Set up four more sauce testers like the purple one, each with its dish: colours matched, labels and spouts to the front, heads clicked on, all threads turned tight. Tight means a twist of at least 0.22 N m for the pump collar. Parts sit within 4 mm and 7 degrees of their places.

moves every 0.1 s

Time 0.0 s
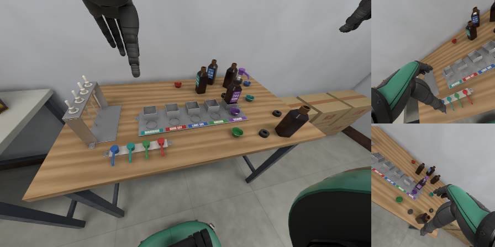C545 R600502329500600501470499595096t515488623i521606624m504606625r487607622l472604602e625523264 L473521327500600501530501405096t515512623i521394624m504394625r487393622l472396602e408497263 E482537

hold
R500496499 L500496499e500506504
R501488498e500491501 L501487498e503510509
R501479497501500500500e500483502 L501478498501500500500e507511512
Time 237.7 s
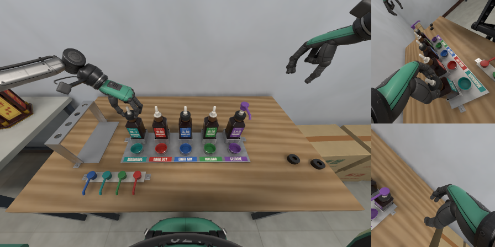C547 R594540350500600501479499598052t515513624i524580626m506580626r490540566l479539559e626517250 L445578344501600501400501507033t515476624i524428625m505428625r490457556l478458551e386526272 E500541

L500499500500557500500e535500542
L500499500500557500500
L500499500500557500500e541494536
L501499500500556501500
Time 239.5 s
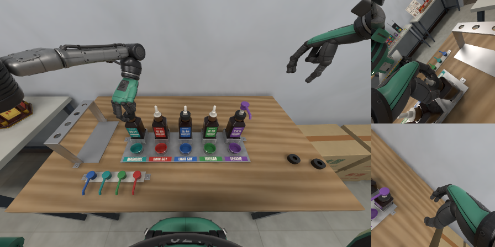C547 R594540350500600501479499598052t515513624i524580626m506580626r490540566l479539559e626516250 L445578344500600501534499594033t515476624i524429625m505428625r489457556l478458551e417517296 E500541

hold
Lt500479494i499511498m501511497
L500498499500499500500t500496500i500502500m500502500
L500498499500498500500t500501500i500499500m500499500
L500498499500496500500t500501500i500499500
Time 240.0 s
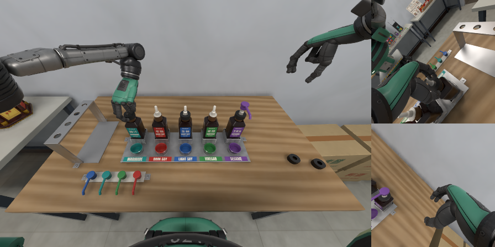C547 R594540350500600501479499598052t515513624i524580626m506580626r490540566l479539559e626516250 L445578344501600501532499595037t514479624i524427625m505426626r489457556l478458551e417517296 E500541

L500499500500487500500t500501499i500498499m500498499
L500500500500476500500t500501500i500497500m500498500
L500500499500462500500t501505500i500495500m500496500r500501502l500501502e490503496
L499500499500451500500t501505500i499497500m501498500r500501504l501502503
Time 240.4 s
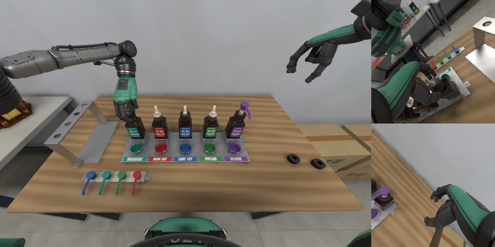C547 R594540350500600501479499598052t515513624i524580626m506580626r490540566l479539559e626516250 L445578344500600501492499600045t514483624i524423625m505423625r490458557l478459552e415519296 E500541

L498500499500445500500i499499500r501503505l501502505
L499501499500443500500t501500500r500501506l501501503e466502480
L500500499500443500500t500499500r500500504
L500499499500443500500r500499503l500500502e460497468
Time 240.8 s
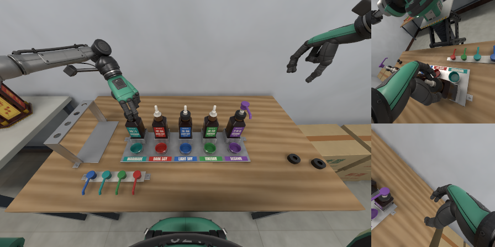C547 R594540350500600501479499598052t515513624i524580626m506580626r490540566l479539559e626516250 L445578344499600500424499564046t515484624i523423625m506423625r490459563l479460556e402519288 E500541

L500499499500443499500r500500502
L500499499501443499500r500500502l500500502
L500501498501444500500l500500502e465496457
L500500499501444500500r500500501
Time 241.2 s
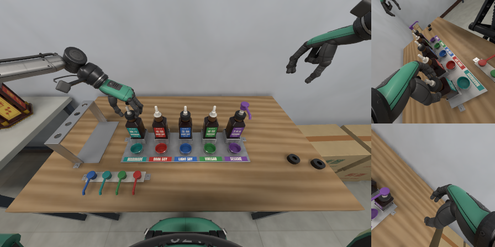C547 R594540350500600501479499598052t515513624i524580626m506580626r490540566l479539559e626517250 L444578344499600500400499491046t515484624i523423625m506423625r490459565l478461559e387519273 E500541

L501499499501447500500l501500501
L501500499501451499500
L501500500501454500500e490493477
L501499500501456500500
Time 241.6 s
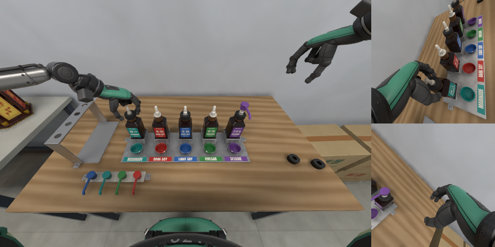C547 R594540350500600501479499598052t515513624i524580626m506580626r490540566l479539559e626516250 L444578344500600500429500429046t515484624i523423625m506423625r490459566l479461559e380517261 E500541

L502499500500458500500e495501491
L501499500500456500500e497511499
Re500501501 L500500500501454500500e501513507
L500499501501451500500
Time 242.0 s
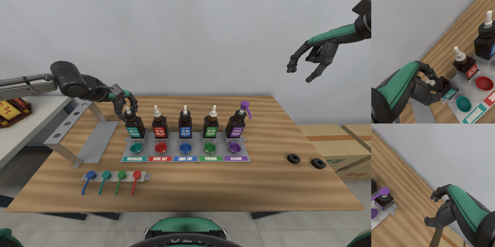C547 R594539350500600501479499598052t515513624i524580626m506580626r490540566l479539559e626516250 L445578344501600500483501401046t515484624i523423625m506423625r490459566l479461559e379519259 E500541

L500499501501447500500
L500499501500450501500
L501500501500459501500
L500500501500472501500
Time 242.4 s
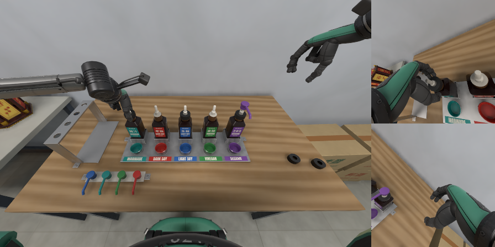C547 R594540350500600501479499598052t515513624i524580626m506580626r490540566l479539559e626516250 L445578344501600501545501411046t515484624i523423625m506423625r490459566l479461559e385517270 E500541

hold
hold
hold
hold
hold
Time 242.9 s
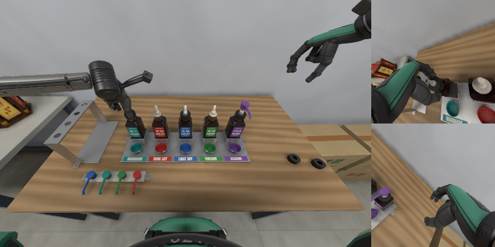C547 R594539350500600501479499598052t515513624i524580626m506580626r490540566l479539559e626517250 L445578344500600501550501414046t515484624i523423625m506423625r490459566l479461559e388516273 E500541

hold
L501501500
hold
L500501500500499500500
hold
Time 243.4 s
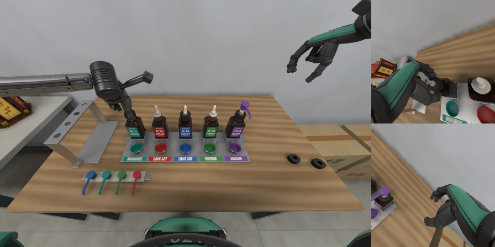C547 R594539350500600501479499598052t515513624i524580626m506580626r490540566l479539559e626517250 L445578344500600501551501414046t515484624i523423625m506423625r490459566l479461559e388517274 E500541

hold
L500500500500501500500t500497500i500502500m500503500
L500500500500502500500t500492500i500508500m500508500
L500500500500502500500t500492500i500509500m500508500
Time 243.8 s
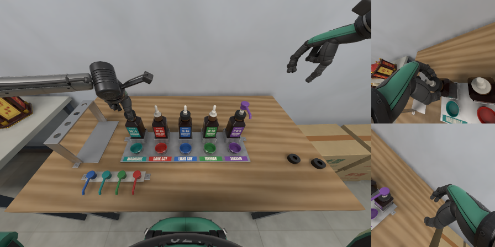C547 R594539350500600501479499598052t515513624i524580626m506580626r490540566l479539559e626517250 L445578344500600501550501413037t515480624i523427625m506427626r490459566l479461559e388517273 E500541

L500500500500502500500t501491499i500503500m500503499r500500499
Lt502478494i499508498m500509496r500500497l500500498
L500500499500503500500t503465487i498515495m500515493
L500499499500513500500t503464487i498517495m500517494r500500497l501500497
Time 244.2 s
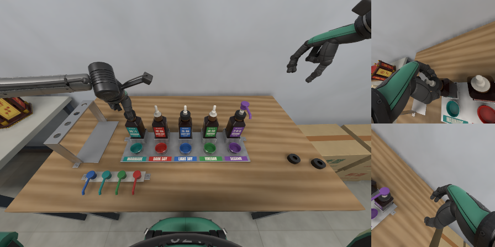C547 R594540350500600501479499598052t515513624i524580626m506580626r490540566l479539559e626516250 L445578344500600501546501411033t516476624i523428625m506428625r490460563l479461557e387517273 E500541

L500499500500525500500t503466488i498518495m500518494r500500497e486503481
L499499500500539500500t501475493i499514497m500514496l501499498
L500500499499548499500t501474492r500500497l500500498
L500500499500550499500t502472491i499514497m499515495l500500498
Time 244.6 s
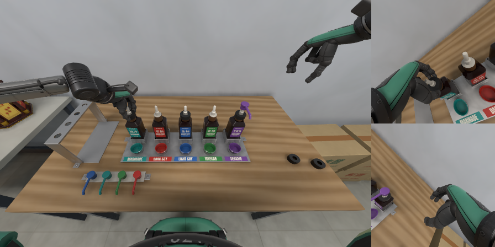C547 R594540350500600501479499598052t515513624i524580626m506580626r490540566l479539559e626517250 L445578344500600500500500400034t515477624i524429625m506428625r490460561l479460555e381520263 E500541

L500500500500548499500t502468489i498516496m499517494r500499497l500500498e490505482
L500500500500546499500t503465487i498518495m499519493l500499498
L500500499500545499500t504463486i497519495r500499498l500499498
L500500499500545499500
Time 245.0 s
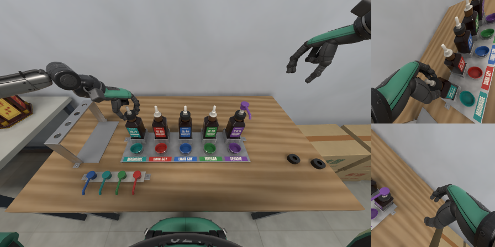C547 R594540350500600501479499598052t515513624i524580626m506580626r490540566l479539559e626517250 L445579344500600500433500425033t515477624i523429625m505428625r490459557l479459552e379522259 E500541

L500500500500547500500r499499498l500499499
L500500500500549500500
L500500500500552499500
L500500500500555499500
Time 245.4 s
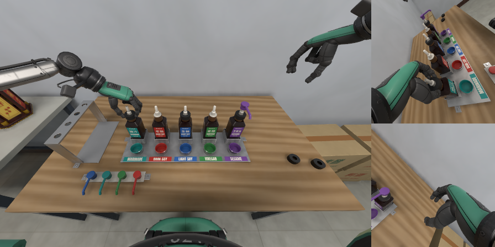C547 R594540350500600501479499598052t515513624i524580626m506580626r490540566l479539559e626517250 L444579344500600500401500486033t516477624i523429625m505429625r490458556l478458551e383524268 E500541

L501500500500556499500
L501500499500556500500
L501500499500557500500t502463485r500499500e538499539
L501499500500557500500e541495536
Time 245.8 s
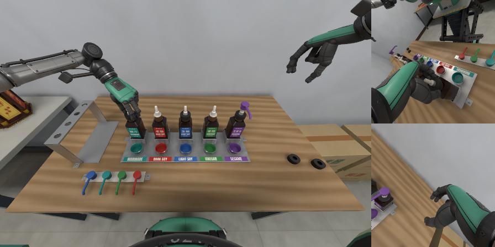C547 R594540350500600501479499598052t515513624i524580626m506580626r490540566l479539559e626517250 L445579344501600500415500552033t516477624i523429625m505429625r490458556l478458551e396526284 E500541

L500499500500557500500
L500499500500557501500e539495526
L500499500500557501500
L500499500501556501500e528485514
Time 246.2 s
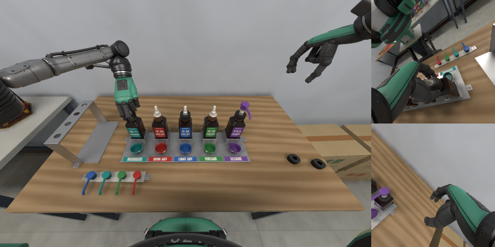C547 R594540350500600501479499598052t515513624i524580626m506580626r490540566l479539559e626517250 L445579344501600500487500599033t515477624i523429625m505428625r490457556l478458551e411524294 E500541

L500499500500548501500e521481508
L499499499500539501500
L499499499500524501500e507489502
hold
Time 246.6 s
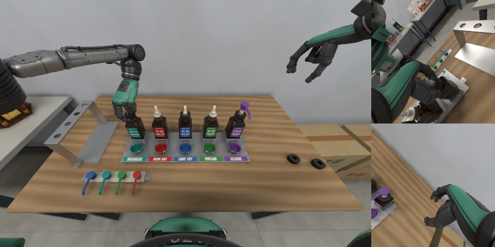C547 R594540350500600501479499598052t515513624i524580626m506580626r490540566l479539559e626517250 L445579344501600500533499594033t515477624i523429625m505428625r490457556l478458551e417518297 E500541

Lt501464486i499519494
L500499500500501500500t500472491i499515496m501515495r500499499l500500499
Lt500474492i499513497m501513496
hold
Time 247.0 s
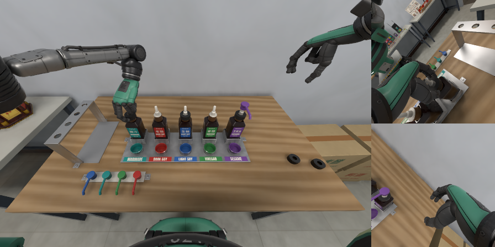C547 R594540350500600501479499598052t515513624i524580626m506580626r490540566l479539559e626517250 L445579345501600500534499594033t514477624i524429625m506428626r490457555l478458550e417518297 E500541

Lm500514495
hold
hold
L499498499
hold
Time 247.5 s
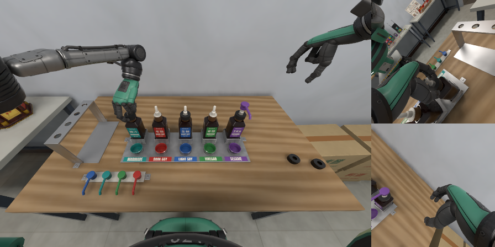C547 R594540350500600501479499598052t515513624i524580626m506580626r490540566l479539559e626517250 L445579344501600500534499594033t514477624i524429625m507428626r490456555l478458550e417518297 E500541

hold
Lt503470490i498514496m499515494
Lt504469489i498515496m499516494
Lt502481495i499509498m500510497
L500498499500499500500t500495499i500502499m500502499
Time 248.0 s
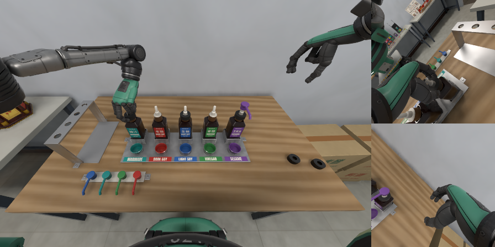C547 R594540350500600501479499598052t515513624i524580626m506580626r490540566l479539559e626517250 L445579344501600500534499594034t514478624i524429625m506428626r490456555l478458550e417517297 E500541

Lt500501500i500499500m500499500
L500498499500498500500t500501500i500499500m500499500
L500499499500495501500t500501500i500498500m500498500
L500499500500485501500t500502500i500497500m500498500
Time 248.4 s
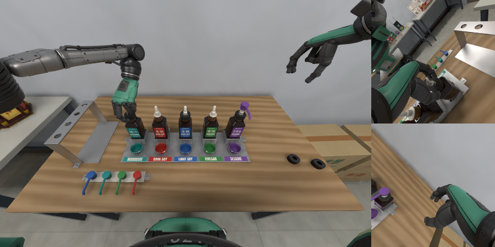C547 R594540350500600501479499598052t515513624i524580626m506580626r490540566l479539559e626517250 L445578344500600501529499596039t514480624i524427625m506425626r490456555l478458550e417518297 E500541

L500500500500473500500t500505500i500495500m500496500r500501502l500501501
L500500499500459500500t501504500i499497500m500498500r500503504l500501503
L499501499500449500500t501502500r500502504l501502506e479504490
L499500499500444500500t501500500r500501507l501501504
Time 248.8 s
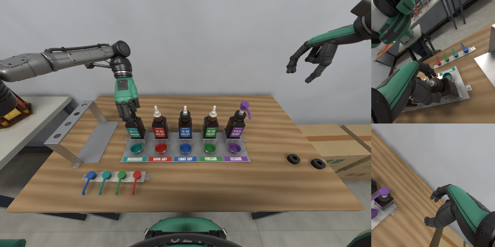C547 R594540350500600501479499598052t515513624i524580626m506580626r490540566l479539559e626516250 L445579344500600500469500595046t515484624i524423625m506423626r490459560l478460555e412520295 E500541

L499500499500444500500r500501505
L500499499501444500500t500499500r500501504l500500502e460501472
L500500499501444500500r500500502e459497466
L500499499501443499500r500500502
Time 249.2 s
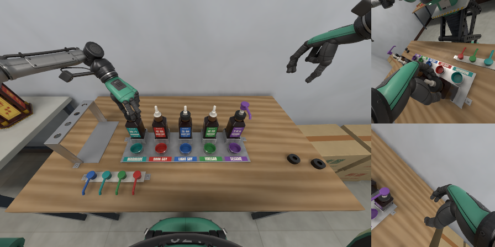C547 R594540350500600501479499598052t515513624i524580626m506580626r490540566l479539559e626517250 L444579344499600500411499545045t515483624i523423625m506423626r490460565l478460557e397520284 E500541

L500500499501443499500l501500502e462498459
L500500499501443500500
L501500499501445500500e473495460
L501499499501448499500l500500501
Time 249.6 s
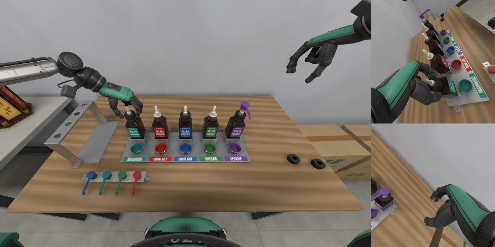C546 R594540350500600501479499598052t515513624i524580626m506580626r490540566l479539559e626517250 L444579344500600500405499468045t515483624i523423625m506423626r490460566l479461559e384520268 E500541

L501498499501452499500
L501501499501455500500
L501500500501457500500
L501500500500457500500e497502494
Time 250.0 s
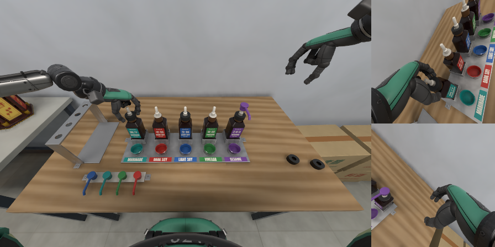C546 R594541350500600501479499598052t515513624i524580626m506580626r490540566l479539559e626517250 L445580344501600500442500418045t515483624i523423625m506423626r490460566l478461559e379518259 E500541

L501500500500456500500e499508501
Re500499500 L501499501501454500500e502511510
L500499501501450501500
L500498501501446501500
